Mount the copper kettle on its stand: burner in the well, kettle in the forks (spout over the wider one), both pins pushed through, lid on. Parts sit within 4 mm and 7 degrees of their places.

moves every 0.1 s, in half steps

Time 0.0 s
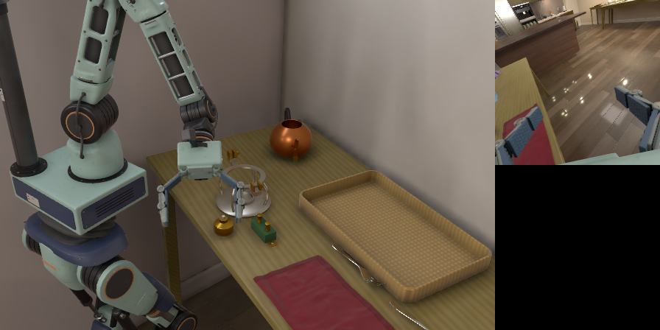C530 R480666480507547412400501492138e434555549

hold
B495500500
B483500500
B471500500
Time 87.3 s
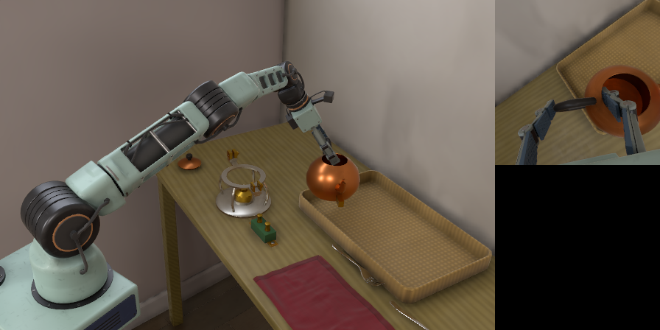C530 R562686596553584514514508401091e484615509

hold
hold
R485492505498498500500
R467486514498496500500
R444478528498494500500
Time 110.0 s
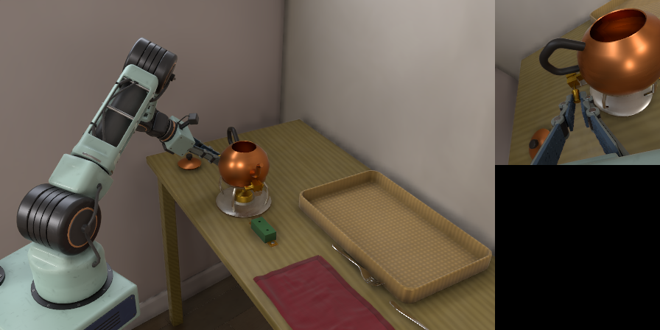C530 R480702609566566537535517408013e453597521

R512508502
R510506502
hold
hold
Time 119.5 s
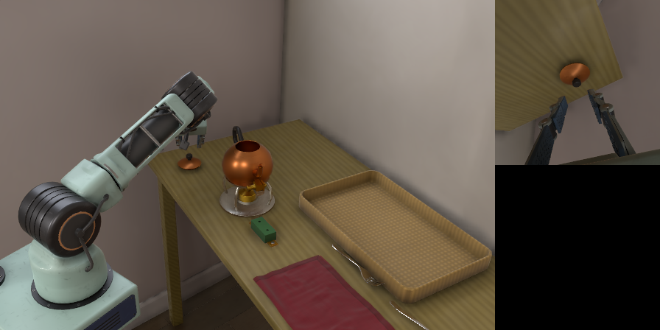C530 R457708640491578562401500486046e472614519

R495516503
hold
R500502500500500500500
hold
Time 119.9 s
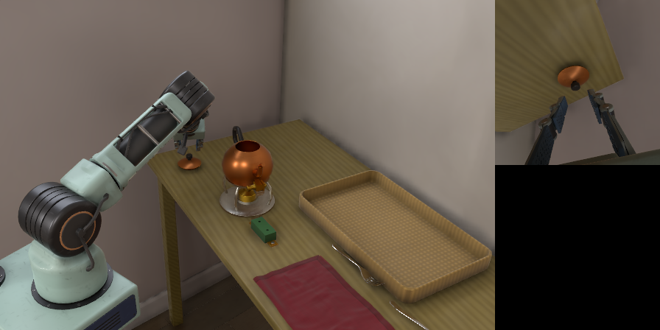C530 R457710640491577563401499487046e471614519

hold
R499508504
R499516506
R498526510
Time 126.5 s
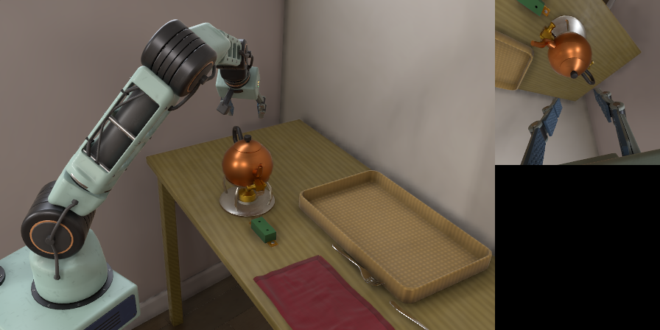C530 R502651584511577562402500518070e477570459

hold
hold
hold
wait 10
R500498500
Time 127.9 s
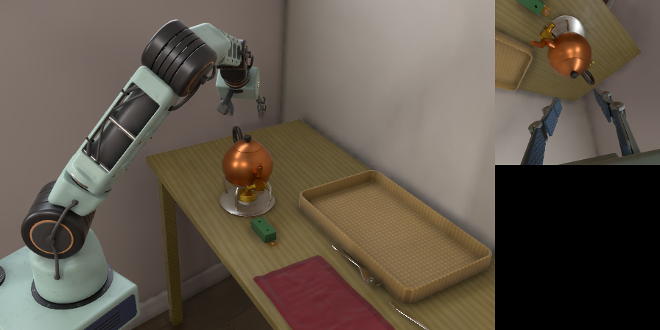C530 R502651584511577562402500518070e477570459

done
